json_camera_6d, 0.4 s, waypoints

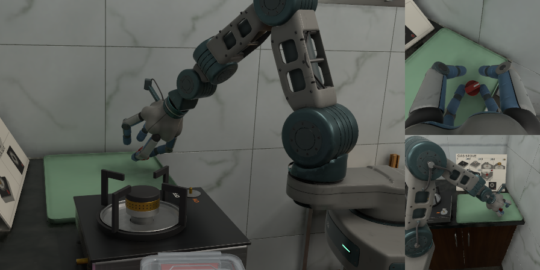R -162 27 1363, -57 55 61, 82 46 35, 47, tips 0 -31 157, 32 0 157, 0 34 159, -34 0 159. Base. Camera 453, 5 -97 -26
{"arm": {"position": [-0.162, 0.027, 1.363], "rotation": [0.087, -0.697, 0.712, 0.816, 0.460, 0.350], "gripper": 0.047, "thumb": [0.000, -0.031, 0.157], "index": [0.032, 0.000, 0.157], "middle": [0.000, 0.034, 0.159], "ring": [-0.034, 0.000, 0.159]}, "base": [0.000, 0.000, 0.000]}

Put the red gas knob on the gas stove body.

{"arm": {"position": [-0.143, 0.012, 1.319], "rotation": [-0.173, -0.703, 0.689, 0.717, 0.390, 0.578], "gripper": 0.031, "thumb": [0.000, -0.031, 0.158], "index": [0.032, 0.000, 0.158], "middle": [0.000, 0.026, 0.156], "ring": [-0.026, 0.000, 0.156]}, "base": [0.000, 0.000, 0.000]}
